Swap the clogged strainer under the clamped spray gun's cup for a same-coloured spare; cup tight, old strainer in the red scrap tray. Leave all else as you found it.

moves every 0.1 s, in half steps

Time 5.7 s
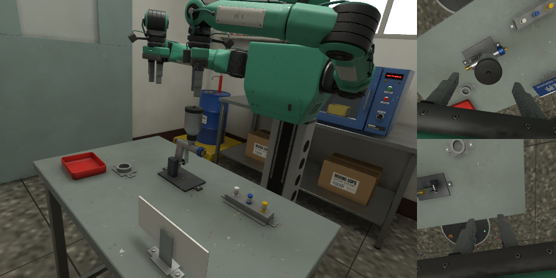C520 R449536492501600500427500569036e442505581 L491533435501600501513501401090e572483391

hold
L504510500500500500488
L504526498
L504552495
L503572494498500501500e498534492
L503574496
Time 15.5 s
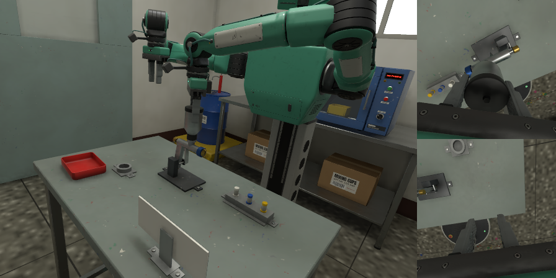C520 R449536492501600500427500569036e442506581 L492554435501600500476500597058e572478393

L500496500500388500500
L500496500498388501500e496470518
L500496500498390501500
L500496500498390501500e495470521
L502494499500388500500
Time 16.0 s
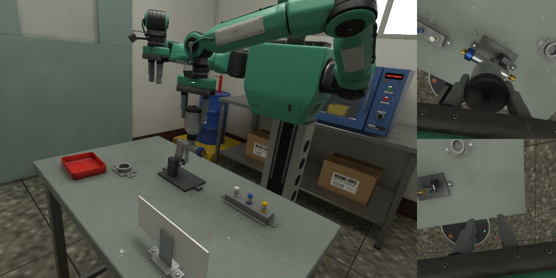C520 R449536492501600500427500569036e442506581 L491554435500600500405500531058e572470397

L502494499499392498500e496466525
L502494499499410498500
L502494499499432498500
L502494499500462500500
L502494499500486500500
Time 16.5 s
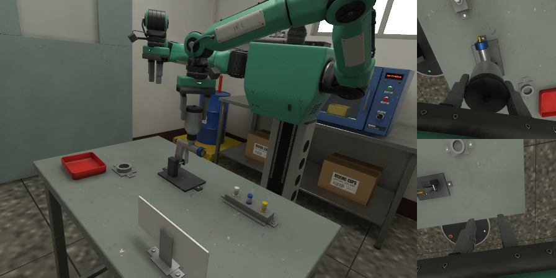C520 R449536492501600500427500569036e442506581 L491554435499600500407500462058e572464402

hold
hold
L503498501500500500500
hold
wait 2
L504496498500522500511
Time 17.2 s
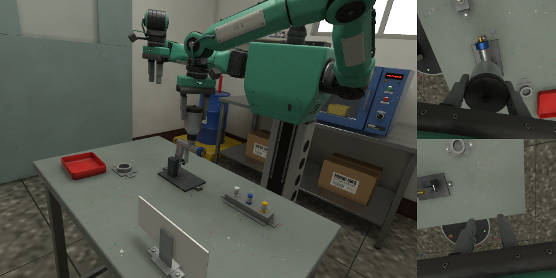C520 R449536492501600500427500569036e442506581 L491554435499600500408500462059e572463402

L504494498500546500500
L504496498500576500500e498528483
L504500500500598500500
L503498501500610500500e497536481
L503498501500612500500
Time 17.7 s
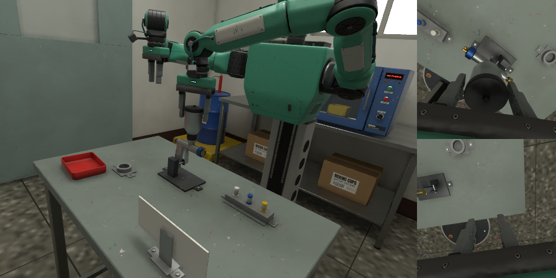C520 R449536492501600500427500569036e442506581 L491553434500600500408500539069e572470397

L503498501500612500500e496534484
L504500500500612500500
L503500501500612500500e496530489
L503500501500612500500
L503498501500612500500e497528490
